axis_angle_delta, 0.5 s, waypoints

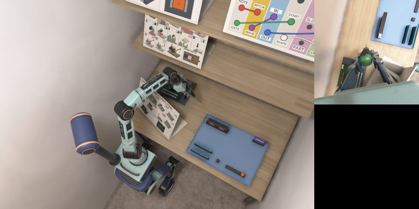R 557 -151 275, 15 -33 -93, -89 -46 2, 31. Base. Camera -65 -619 1800, 26 37 -89, 52 -83 -19

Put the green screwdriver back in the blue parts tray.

position: -0.3 -1.0 -0.4; rotation: 0.59 0.06 0.81 1.2; gripper: 2.4
base: 0.0 0.0 0.0
